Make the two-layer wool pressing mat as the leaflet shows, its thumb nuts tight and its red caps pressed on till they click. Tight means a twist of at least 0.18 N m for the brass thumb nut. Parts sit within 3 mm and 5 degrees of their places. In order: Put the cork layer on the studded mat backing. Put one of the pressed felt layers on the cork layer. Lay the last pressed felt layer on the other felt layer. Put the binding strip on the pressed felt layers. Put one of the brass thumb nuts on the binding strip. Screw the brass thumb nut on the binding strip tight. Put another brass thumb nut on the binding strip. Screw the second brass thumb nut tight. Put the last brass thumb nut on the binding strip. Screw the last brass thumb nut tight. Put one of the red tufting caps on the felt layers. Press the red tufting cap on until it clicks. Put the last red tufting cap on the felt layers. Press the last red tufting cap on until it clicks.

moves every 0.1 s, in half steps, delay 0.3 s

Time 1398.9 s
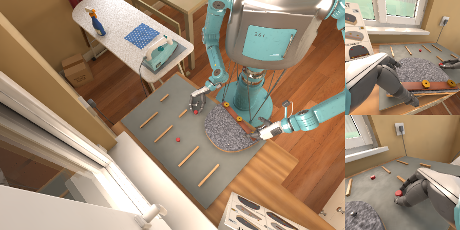C561 R504754393484562423402500520009t515530625i515565626m506543574e530722497 L567734355453570553570493571071t515513623i515396624m506457574e670686378

Rt504531487i506470486m500500497
Rt503530487m500500497
Rm500500497
Rm500500497
R500494500m500500497
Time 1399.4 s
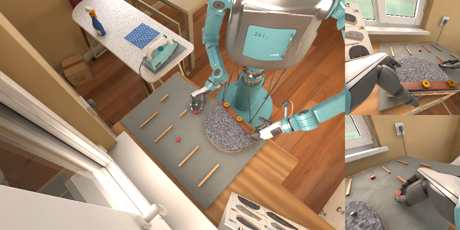C561 R504754393484562423402500520005t516533624i515562625m506543571e530722497 L567734355453570553570493571071t515513623i515396624m506457574e670686378

R500488500
R500486500m500500497
R499482498
R503468497500498500500e492500497
R507450490500494500500m500501498e488500497
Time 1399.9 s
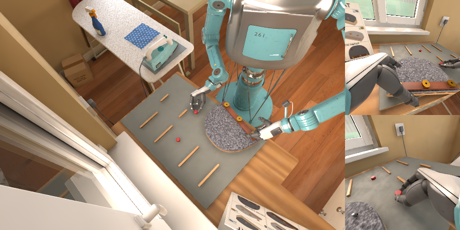C561 R504753393484562423402500520005t515533624i515562625m507544567e530722497 L567734355453570553570493571071t515513623i515396624m506457574e670686378

R516440482497488499500e485502491
R524438471497480497500e482502484
R533452461499472498500e475502478
R538468452500468500500e471500474
R541488449500466500500e470500472
